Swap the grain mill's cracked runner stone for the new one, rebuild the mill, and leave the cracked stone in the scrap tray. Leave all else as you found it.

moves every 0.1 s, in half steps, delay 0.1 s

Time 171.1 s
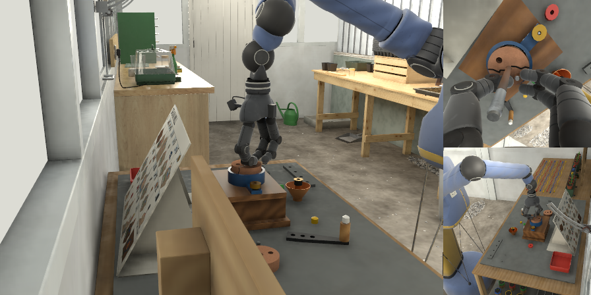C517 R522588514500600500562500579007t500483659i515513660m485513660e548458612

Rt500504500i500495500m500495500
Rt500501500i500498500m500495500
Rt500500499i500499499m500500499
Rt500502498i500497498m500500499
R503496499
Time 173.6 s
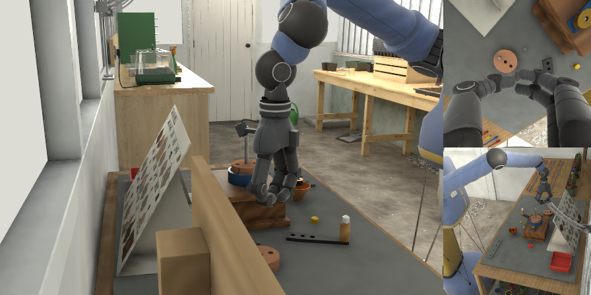C517 R527596454501600501558499582000t500486658i515510661m485507659e554470555

R504566480
R502544494
R502518501
Rt500502499m500501500
R502498501t500501499i500496497
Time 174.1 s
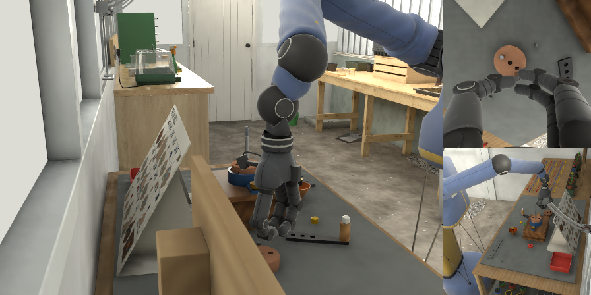C517 R527606451500600500558500582000t500486659i515510661m485506659e552478552

hold
hold
Ri500496498
R503504499
R502516501
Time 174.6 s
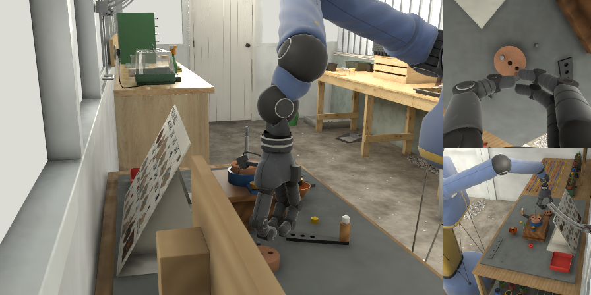C517 R527607451500600500558500581000t500486658i515510660m485507659e552478552

R499524502
R499526502500498500500e499518487
R502520501
hold
hold
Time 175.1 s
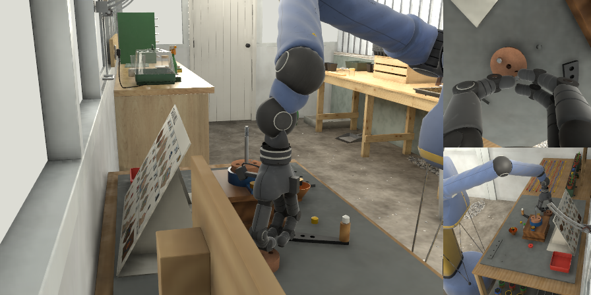C517 R527613452500600500557500582000t500486658i515510660m485507659e552481551

hold
R503500499
R503502499
R503506499502502501500
R503508499
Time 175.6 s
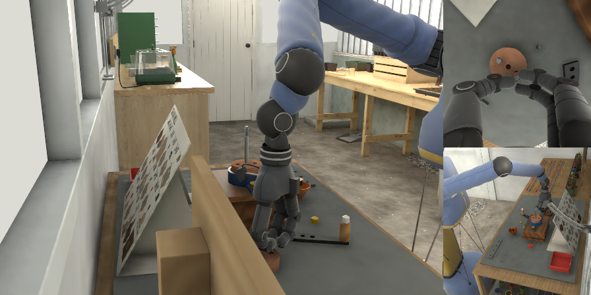C517 R527613452500600500558500582000t500486658i515510660m485507659e552481551

R503508499
R502506501
R502508501
R503508499
R503506499
